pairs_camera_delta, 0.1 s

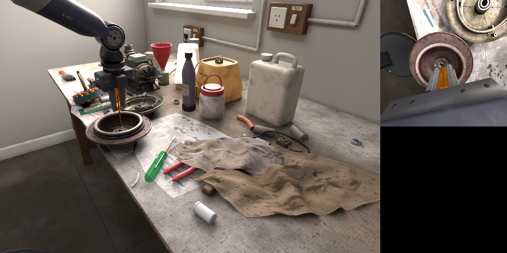R -238 -70 816, -4 85 53, 72 -34 60, 19. Base. Camera 461, 0 -87 -49

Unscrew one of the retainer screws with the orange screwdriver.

position x=-5 y=-11 z=+0 rotation rx=-2.8 ry=+15.7 rz=+6.3 grip=-19
